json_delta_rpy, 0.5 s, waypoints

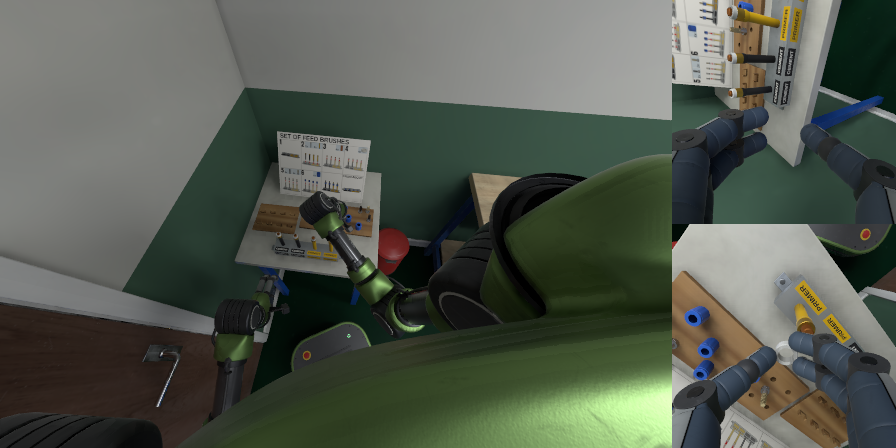R 468 -175 184, 2 0 -100, -38 92 -1, 11, tips 0 -15 146, 12 12 147, -12 14 147. L 350 93 194, 67 -33 -66, -60 29 -75, 26, tips 0 22 145, 12 -21 147, -12 -21 147. Base. Head -22 60. Camera 93 -25 924, 46 -19 -86, -38 -92 0

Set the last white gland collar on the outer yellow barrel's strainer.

{"right": {"position": {"x": -10.6, "y": 20.0, "z": -8.3}, "rotation": {"roll": -0.3, "pitch": 0.7, "yaw": 2.7}, "grip": 0.00, "thumb": {"thumb_x": 0.0, "thumb_y": 2.8, "thumb_z": -0.9}, "index": {"index_x": 0.0, "index_y": -1.4, "index_z": -0.6}, "middle": {"middle_x": 0.0, "middle_y": -2.1, "middle_z": -0.7}}, "left": {"grip": 0.21, "thumb": {"thumb_x": 0.0, "thumb_y": 0.3, "thumb_z": 0.1}, "index": {"index_x": 0.0, "index_y": 0.0, "index_z": 0.4}, "middle": {"middle_x": 0.0, "middle_y": 0.0, "middle_z": 0.4}}, "base": {"forward": 0.0, "left": -0.2, "turn_left": 0.0}, "head": {"pan": 0.2, "tilt": -0.1}}
